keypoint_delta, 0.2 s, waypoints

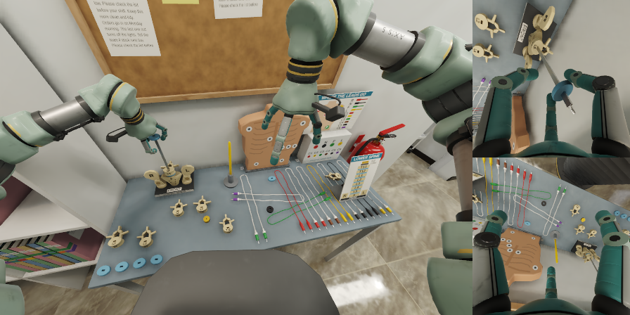R 126 249 326, 0 100 0, -100 0 -2, 142, tips 0 -82 147, 71 41 147, -71 41 147. L -317 379 481, -8 92 38, -93 -20 30, 49, tips 0 32 146, 28 -16 147, -28 -16 147. Base. Camera 1469, 0 69 72, 100 0 0

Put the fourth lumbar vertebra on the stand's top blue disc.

R500500500t500500500 L499566503507504493498500494t500500500i500500500m500500500 B500500500
